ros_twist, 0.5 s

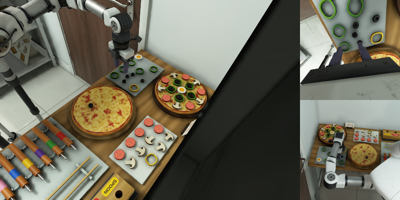R 691 39 71, -2 -1 -100, 65 -76 -1, 49. Base. Camera 669 -612 674, 17 59 -79, 98 -14 11

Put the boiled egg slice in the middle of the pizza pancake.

twist: {linear: {x: 0.145, y: 0.203, z: -0.010}, angular: {x: 0.00, y: 0.00, z: 0.00}}
gripper: {position: 0.049}
cmd_vel: {linear: {x: 0.000, y: 0.000}, angular: {z: 0.000}}
